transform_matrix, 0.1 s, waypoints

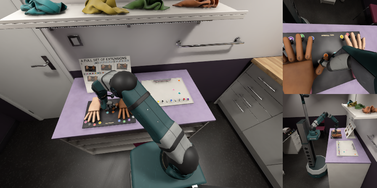R 504 318 52, 35 -49 -80, -52 61 -60, 0, tips 50 42 119, 20 47 121, 6 40 64. Base. Head -9 52. Camera 15 162 781, 61 -9 -78, -15 -99 0
matrix: -0.781 -0.517 0.349 0.504 -0.622 0.609 -0.492 0.318 0.042 -0.602 -0.798 0.052; gripper: 0.000; thumb: 0.050 0.042 0.119; index: 0.020 0.047 0.121; middle: 0.006 0.040 0.064
base: 0.000 0.000 0.000
head: -0.151 0.902

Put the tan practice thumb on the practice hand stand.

matrix: -0.781 -0.517 0.349 0.506 -0.623 0.608 -0.492 0.316 0.042 -0.602 -0.797 0.051; thumb: 0.045 0.045 0.120; index: 0.020 0.046 0.121; middle: 0.006 0.040 0.063
head: -0.148 0.901
